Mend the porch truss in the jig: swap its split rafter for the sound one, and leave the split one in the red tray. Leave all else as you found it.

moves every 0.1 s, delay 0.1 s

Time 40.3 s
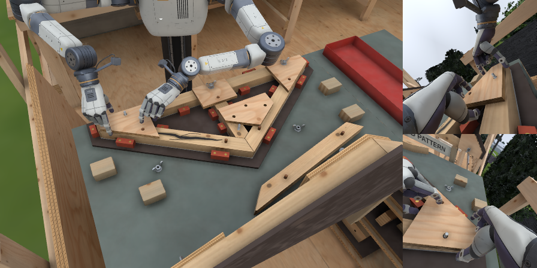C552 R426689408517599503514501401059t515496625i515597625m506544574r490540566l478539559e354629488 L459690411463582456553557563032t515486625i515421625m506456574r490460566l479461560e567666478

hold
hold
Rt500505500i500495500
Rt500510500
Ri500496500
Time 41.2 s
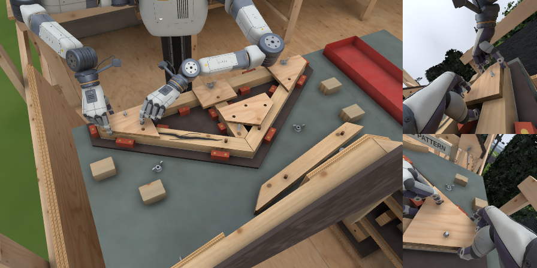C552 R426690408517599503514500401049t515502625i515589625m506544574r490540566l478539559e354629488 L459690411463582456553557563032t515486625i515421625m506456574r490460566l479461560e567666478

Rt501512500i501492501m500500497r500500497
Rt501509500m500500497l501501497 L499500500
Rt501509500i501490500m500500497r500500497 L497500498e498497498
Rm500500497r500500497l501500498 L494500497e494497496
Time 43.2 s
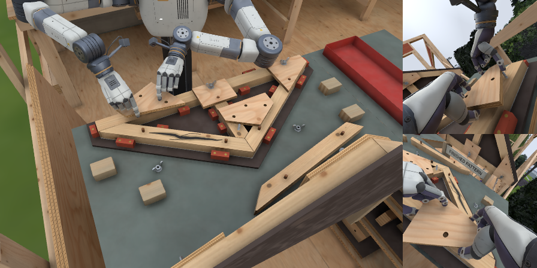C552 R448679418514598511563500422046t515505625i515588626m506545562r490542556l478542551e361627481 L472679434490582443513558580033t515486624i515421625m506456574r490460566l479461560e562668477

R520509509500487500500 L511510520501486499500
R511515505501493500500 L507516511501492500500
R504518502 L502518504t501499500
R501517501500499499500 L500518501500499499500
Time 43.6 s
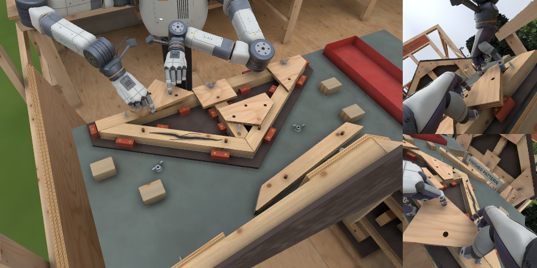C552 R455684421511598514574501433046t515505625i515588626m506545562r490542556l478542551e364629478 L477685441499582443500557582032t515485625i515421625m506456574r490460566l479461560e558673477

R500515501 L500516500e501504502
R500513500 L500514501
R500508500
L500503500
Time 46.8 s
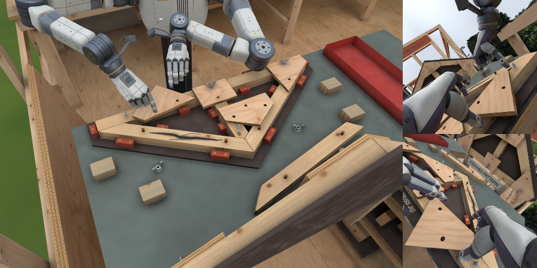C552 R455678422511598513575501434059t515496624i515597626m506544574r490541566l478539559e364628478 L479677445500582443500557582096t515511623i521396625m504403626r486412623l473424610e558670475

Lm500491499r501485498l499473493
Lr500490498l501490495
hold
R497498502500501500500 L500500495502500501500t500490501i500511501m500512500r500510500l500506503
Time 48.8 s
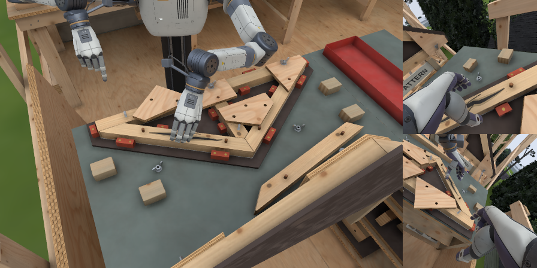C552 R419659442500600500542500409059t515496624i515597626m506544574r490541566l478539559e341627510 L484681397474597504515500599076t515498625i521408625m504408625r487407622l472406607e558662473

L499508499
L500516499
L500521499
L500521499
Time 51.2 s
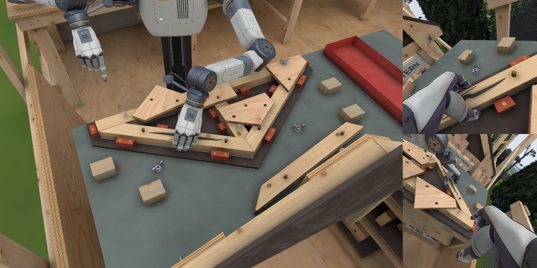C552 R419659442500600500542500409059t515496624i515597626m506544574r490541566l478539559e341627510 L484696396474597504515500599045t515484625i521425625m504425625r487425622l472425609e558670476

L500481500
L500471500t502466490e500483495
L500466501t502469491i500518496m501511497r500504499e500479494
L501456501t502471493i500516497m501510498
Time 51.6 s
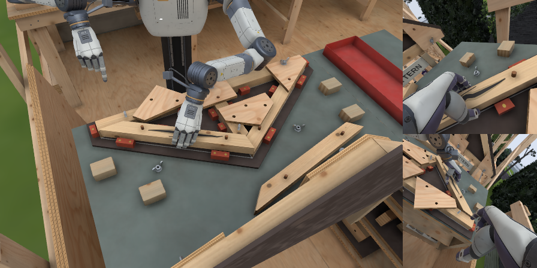C552 R419659442500600500542500409059t515496624i515597626m506544574r490541566l478539559e341627510 L484688396474597504515500599044t515484625i521425625m504425625r488425622l473425609e558664474

L505450502501498500500t502473494i500515497r500503499
L518455508500494500500t501475495i499514497m500509498l500501500
L533469515500490500500t500476495i499514497r500502500
L546484520500486500500t500478496i499513498m500508498
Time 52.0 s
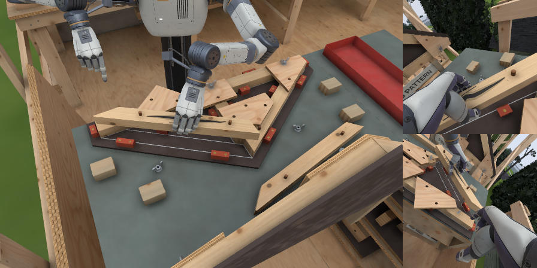C552 R418659442500600500542500409059t515496624i515597626m506544574r490541566l478539559e341627510 L491670399474597502507500600045t516485624i521425625m504425626r488425621l473425609e563657474

L551493522500484500500i500512498
L551499522501484500500t500476496i500513498e539502522
L550499522501485500500t500475495i500513497e538500524
L551499523501484500500l500501500
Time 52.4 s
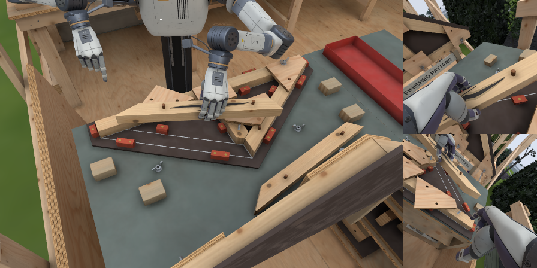C552 R419659442500600500542500409059t515496624i515597626m506544574r490541566l478539559e341627510 L509668407474596497487500599045t515485625i521426626m504426626r487425622l473425609e579658483

L552499523500484499500
L552499522500484499500
L551499522501485500500
L551499522501485500500t501474494i500514497m501509497r500503500
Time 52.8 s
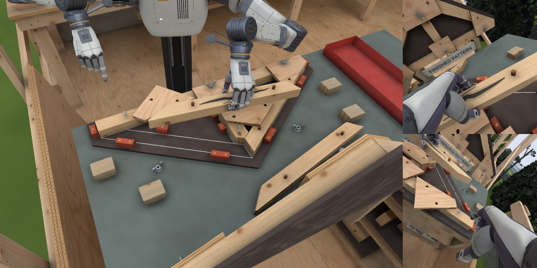C552 R419659442500600500542500409059t515496624i515597626m506544574r490541566l478539559e341627510 L531668416476597491465500594045t515485625i521426625m504426626r487425622l473426609e592659495

L551499523500484500500e527497533
L551499523500484499500e527494535
L551498523500484500500t501473494e524493535
L551498522501484500500r500503499e521493534
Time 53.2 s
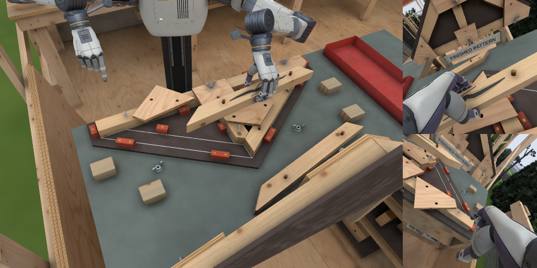C552 R419659442500600500542500409059t515496624i515597626m506544574r490541566l478539559e341627510 L555668427478596485442500582045t515485625i521426625m504426626r487425622l473426609e603657510

L551498522501484500500e519493535
L549499522500485499500e517492536
L550499522500484499500
L551498522500484500500
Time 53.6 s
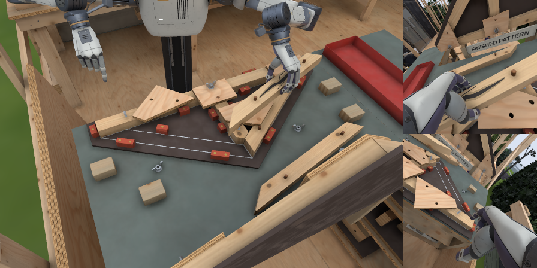C552 R419659442500600500542500409059t515496624i515597626m506544574r490541566l478539559e341627510 L573669435482597481427500569045t515485625i521426625m504426626r487426622l473426609e610654525

L551498521501484500500
L552498520500484500500
L551499519500485500500
L552498519500485499500
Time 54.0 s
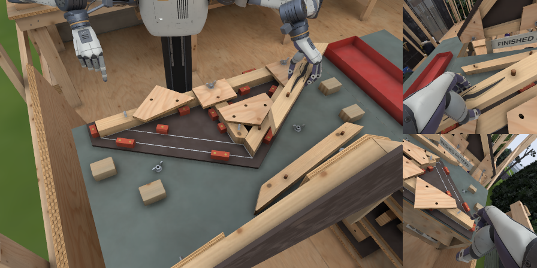C552 R419659442500600500542500409059t515496624i515597626m506544574r490541566l478539559e341627510 L595668443487596477413500550045t515485625i521426625m504426626r487426622l473426609e614650539

L552498518500484499500
L552498516500484500500
L552499515501484500500
L553499514501484499500
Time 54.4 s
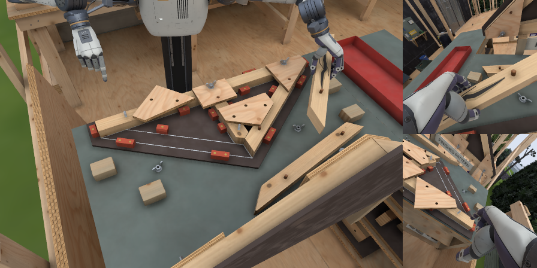C552 R419659442500600500542500409059t515496624i515597626m506544574r490541566l478539559e341627510 L617668450492597475404499529045t515485625i521426625m504426626r487426622l473426609e615646548

L553499513500485499500
L553498513500485500500
L553498512500484500500
L553498512500484499500
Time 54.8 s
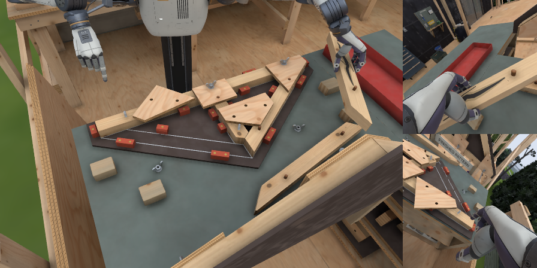C552 R419659442500600500542500409059t515496624i515597626m506544574r490541566l478539559e341627510 L643668456498597475400499504045t516485625i521426625m504426626r487426621l473426609e615645550

L552499511500485499500
L553498512500485499500
L552498512500484499500t499473494
L552498511500484499500e498505481
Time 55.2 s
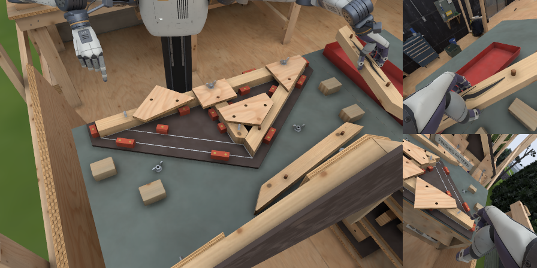C552 R419659442500600500542500409059t515496624i515597626m506544574r490541566l478539559e341627510 L665668462504597475402500482045t515485625i521426625m504426626r487426621l473426609e615647546

L553498510499485499500e497504474
L552500510500485499500e495502470
L547505510500486500500
L532511507500490499500
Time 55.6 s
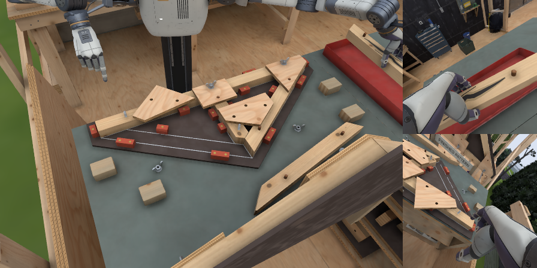C552 R419659442500600500542500409059t515496624i515597626m506544574r490541566l478539559e341627510 L687670466509597476408499462045t515485625i521426625m504426626r487425621l473426609e613648534

L514516503500495499500
L503511500
L500503500
hold
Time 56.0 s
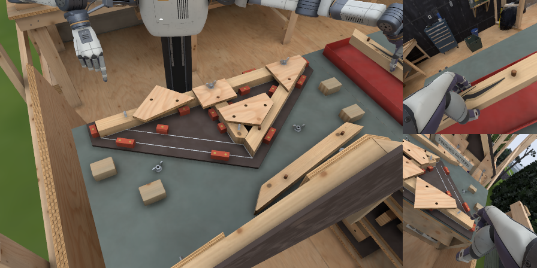C552 R419659442500600500542500409059t515496624i515597626m506544574r490541566l478539559e341627510 L691675467511597477410500457045t515485625i521426625m504426626r487425621l473426609e613649532

hold
hold
hold
hold
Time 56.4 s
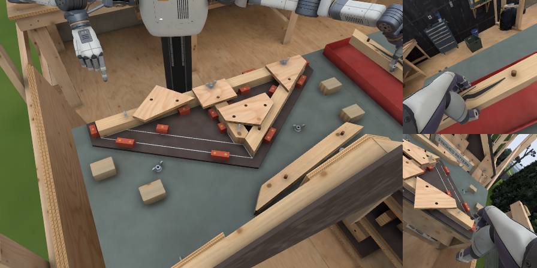C552 R419659442500600500542500409059t515496624i515597626m506544574r490541566l478539559e341627510 L691675467511597477409500458045t515485625i521426625m504426626r487425621l473426609e613649532

hold
L497508499500502500500
L496520497500504500500
L497532497
L499537499
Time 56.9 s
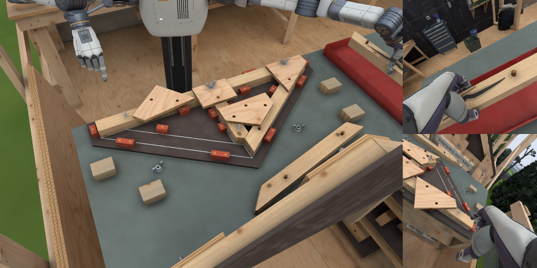C552 R419659442500600500542500409059t515496624i515597626m506544574r490541566l478539559e341627510 L690681466510597476408500461045t515485625i521426625m504426626r487425621l473426609e613652534

L500532500
L500524501
L499516501
L499512501
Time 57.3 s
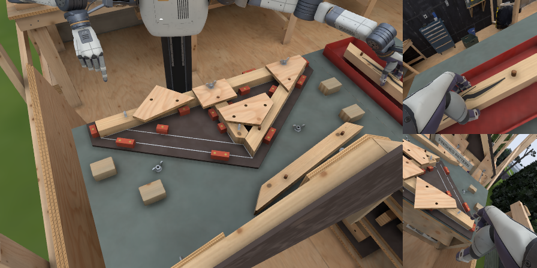C552 R419659442500600500542500409059t515496624i515597626m506544574r490541566l478539559e341627510 L690695466510597476408500461045t515485625i521426625m504426626r487425621l473426609e613655536

L499506501
hold
hold
Lt501473494m500509497r501502500
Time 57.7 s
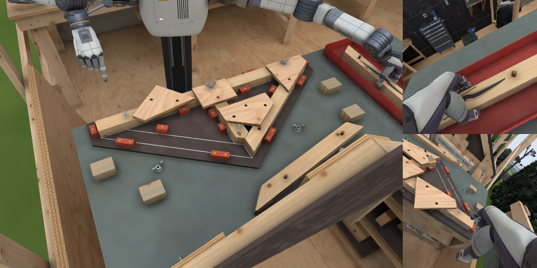C552 R419659442500600500542500409059t515496624i515597626m506544574r490541566l478539559e341627510 L690697466510597476408500461045t515485625i521426625m504426626r487425622l473425609e613655536

L500499500t501480496i500511498m500507498r500502500
Lt500493499i500504499m500502499r500501500
Lt500501500i500499500m500499500r500499500l500499500
Lt500503500i500497500m500497500r500497500l500496500
Lt500504500i500495500m500495500r500494500l500494500
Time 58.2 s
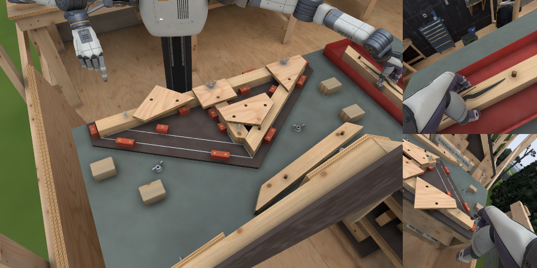C552 R419659442500600500542500409059t515496624i515597626m506544574r490541566l478539559e341627510 L690697466510597476408500461048t515488624i521425625m504425626r488425622l473425609e613655536

Lt500514500i500482500m500483500r500485500l500483499
Lt500512500i500484500r500485500l500485498
Lt500507500i500490500l500490498
Ll500497499
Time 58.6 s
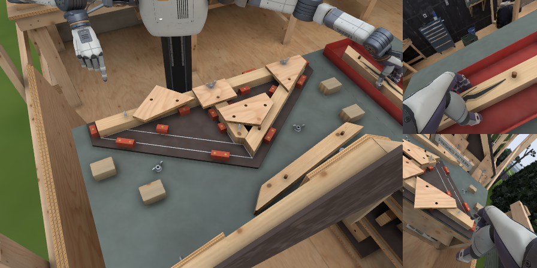C552 R419659442500600500542500409059t515496624i515597626m506544574r490541566l478539559e341627510 L690696466510597476408500461077t515500625i521408626m504408626r487408622l473409608e613655536

Lt500499500
L500498500
L500489500
L500478500
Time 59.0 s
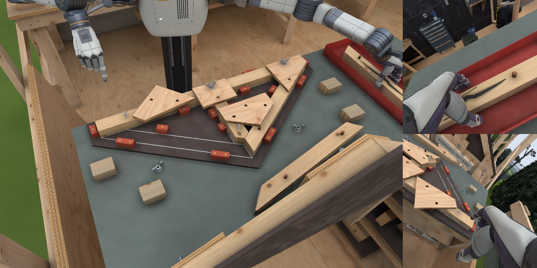C552 R419659442500600500542500409059t515496624i515597626m506544574r490541566l478539559e341627510 L690695466510597476408500461077t515499625i521408626m504407626r487407622l473406607e613655536

L499466500
L497458497500501500500
L489458490501504499500
L480465481502508499500
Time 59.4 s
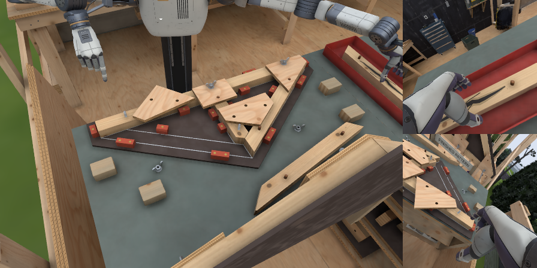C552 R419659442500600500542500409059t515496624i515597626m506544574r490541566l478539559e341627510 L689681465510597476408500462077t515499625i521408626m504407626r487407622l473406607e613651533

L470478472502512498500
L463490466502514498500
L460498464503515498500e498501495
L459500463503516498500
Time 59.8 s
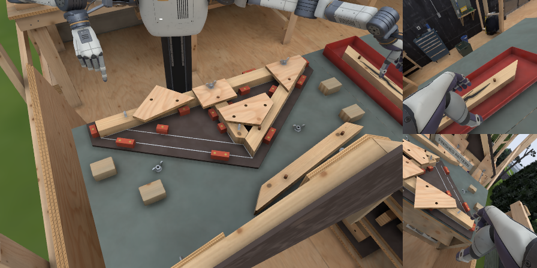C552 R419659442500600500542500409059t515496624i515597626m506544574r490541566l478539559e341627510 L674673452509597478402504481077t515499625i521408626m504407626r487407622l473406607e612651531

L459500463503516498500
L458501462503516498500
L459500462503516498500
L459500462502516498500
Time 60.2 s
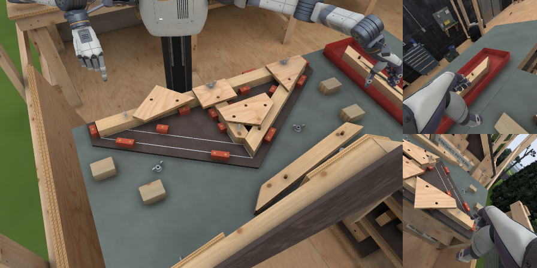C552 R419659442500600500542500409059t515496624i515597626m506544574r490541566l478539559e341627510 L659673438507598481400508501077t515499625i521408626m504407626r487407622l473406607e610653524

L459500463502515498500
L459500463503515498500
L459500463503516498500
L459500463503516498500e488499477
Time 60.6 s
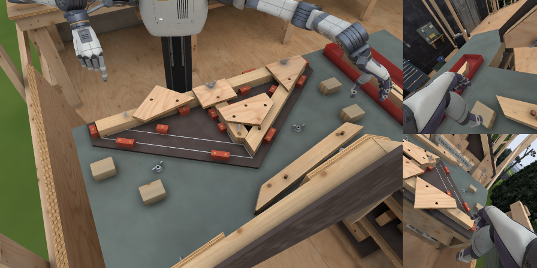C552 R419659442500600500542500409059t515496624i515597626m506544574r490541566l478539559e341627510 L642673422506598483403510524077t515499625i521408626m504407626r487407622l473406607e606655514

L459501463503516497500
L460500463502515497500
L459500463502515498500
L459500463503516498500
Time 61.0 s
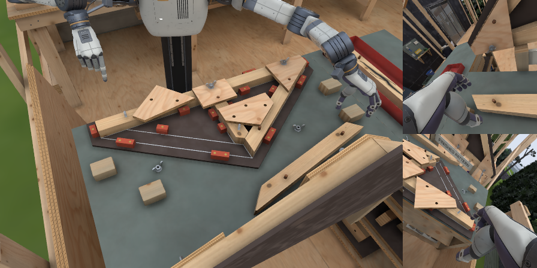C552 R419659442500600500542500409059t515496624i515597626m506544574r490541566l478539559e341627510 L625673407507599486412513546077t515499625i521408626m504407626r487407622l473406607e599655503

L459500463503516498500
L459500463502515498500
L458500463502515498500
L459501464502516497500
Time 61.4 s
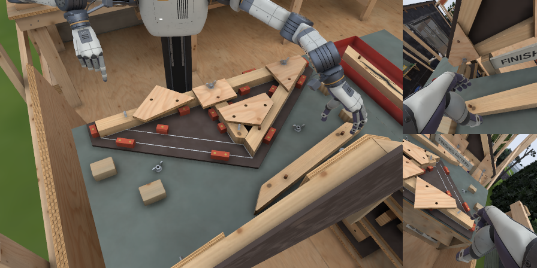C552 R419659442500600500542500409059t515496624i515597626m506544574r490541566l478539559e341627510 L608673391506599488425512564077t515499625i521408626m504407626r487407622l473406607e589654491

L462509466502515498500
L468518471502512498500e476499482
L480524482501507499500
L492523493500503499500
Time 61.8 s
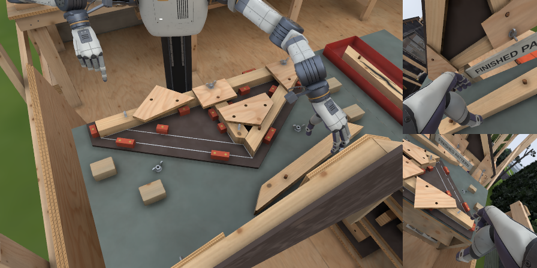C552 R419659442500600500542500409059t515496624i515597626m506544574r490541566l478539559e341627510 L593678378507599491439512578077t515499625i521408626m504407626r487407622l473406607e579653483

L499516499
hold
hold
hold
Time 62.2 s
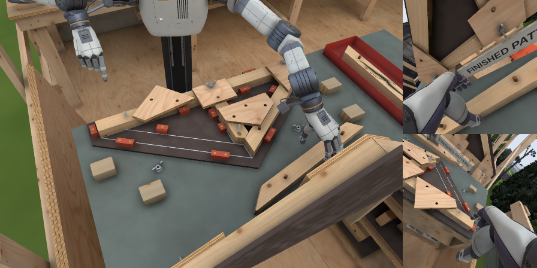C552 R419659442500600500542500409059t515496624i515597626m506544574r490541566l478539559e341627510 L592683377508599490440512579077t515499625i521408626m504407626r487407622l473406607e579655483

L501507500
L502515499
L502520499
R500500500 L500520499
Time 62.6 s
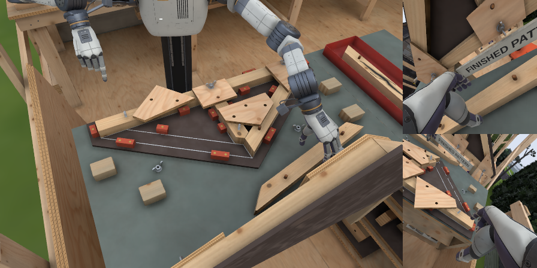C552 R419659442500600500542500409059t515496624i515597626m506544574r490541566l478539559e341627510 L593687377508599490440512579077t515499625i521408626m504407626r487407622l473406607e579657483

L500520500
L500518500
L500517500
L500515500
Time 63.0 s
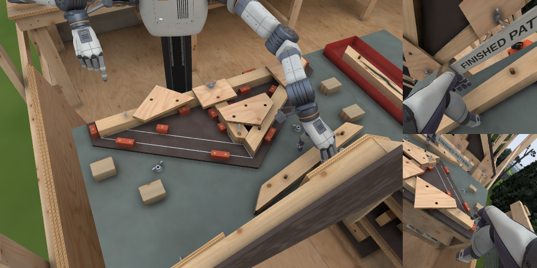C552 R419659442500600500542500409059t515496624i515597626m506544574r490541566l478539559e341627510 L593695377508599490440512579077t515499625i521408626m504407626r487407622l473406607e579661484

L500508500
hold
hold
hold
hold
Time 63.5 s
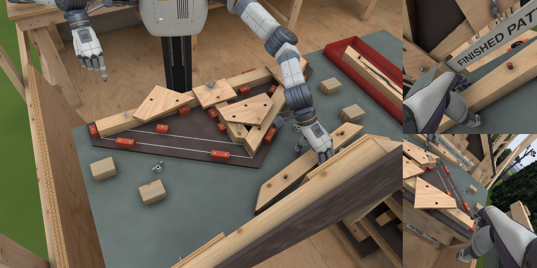C552 R419659442500600500542500409059t515496624i515597626m506544574r490541566l478539559e341627510 L593698377508599490440512579077t515499625i521408626m504407626r487407622l473406607e579662484

hold
L501501500
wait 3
Lt500489500i500510500m500512500r500512500l500511502
hold
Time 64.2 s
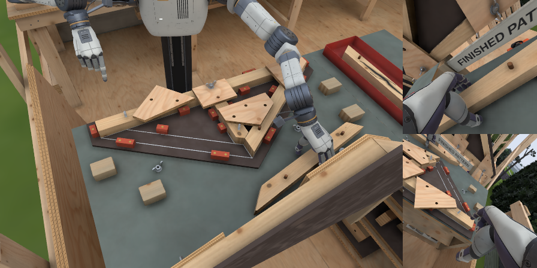C552 R419659442500600500542500409059t515496624i515597626m506544574r490541566l478539559e341627510 L593698377508599490440512579065t515494625i521413626m504414626r487414622l473412609e579662484

Lt500490500i500509500m500512500r500512500l500512501
Lt500491500i500511500m500512500r500511500l500511500
Lt500491500i500511500m500505500r500505500l500504500
Lt500491500i500506500m500501500r500501500l500504500
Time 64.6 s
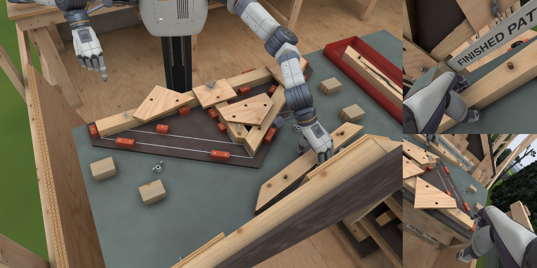C552 R419659442500600500542500409059t515496624i515597626m506544574r490541566l478539559e341627510 L593698377508599490440512579047t515486625i521424626m504423626r487423622l473423609e579662484

Lt500495499i500503499m500502499r500501500l500499500
Lt501482497i499510498m500507498r500503499
Lt502470492i499517496m500511497r500505499l500501500
Lt503467491i499518496m500511497r500505499l500501500
L500495500t503465490i500521495m500513497
L500487500r501505499l500501500
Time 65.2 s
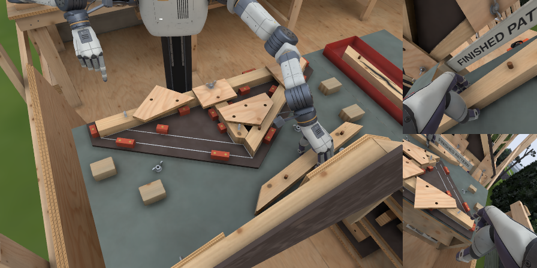C552 R419659442500600500542500409059t515496624i515597626m506544574r490541566l478539559e341627510 L593698377508599491440512579045t515484624i521425626m504424625r487424622l473422609e579662484

L500475500500500500500t502466490
L499464500t501469491i499519495
L498453501t500472493i499517496m501510497l500501500e501477497
L495448501500501500500t500474494i499515497m501509498r500503500e500473497
